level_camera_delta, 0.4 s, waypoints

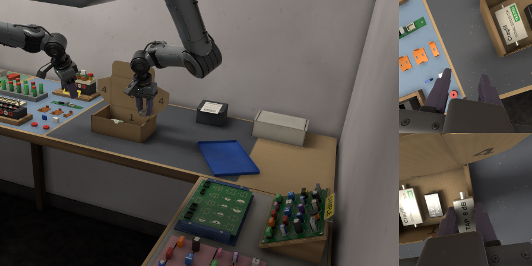R -157 620 1497, 7 97 21, 95 0 -31, 29. L -446 575 1522, 12 93 36, 61 22 -76, 45. Base. Camera 736, 4 42 91, 100 -9 0

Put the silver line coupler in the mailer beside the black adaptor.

R476503515500500500471 L500500500
